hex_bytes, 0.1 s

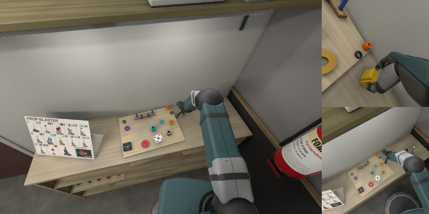R 165 886 670, 24 97 10, -36 -1 93, 27, tips 14 17 124, 15 74 125, 7 44 67. Base. Head 11 51. Camera 927, 0 78 63, 100 0 0

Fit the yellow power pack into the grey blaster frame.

7FC80780782E8AB8F7DFC8008008008008008008008007E8800800800800800
